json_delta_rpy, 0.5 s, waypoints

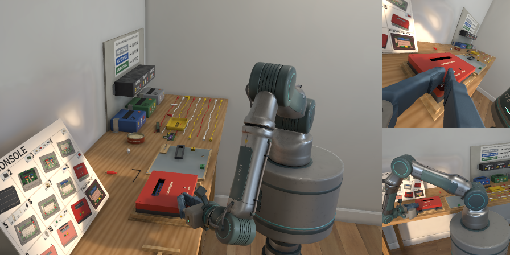R 467 210 64, 32 -93 -19, -95 -32 2, 5. Base. Camera 680 1176 660, -21 -91 -35, -98 21 4

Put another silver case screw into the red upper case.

{"arm": {"position": {"x": -1.0, "y": -0.6, "z": 0.9}, "grip": 0.14}, "base": {"forward": 0.1, "left": 0.1, "turn_left": 0.0}}
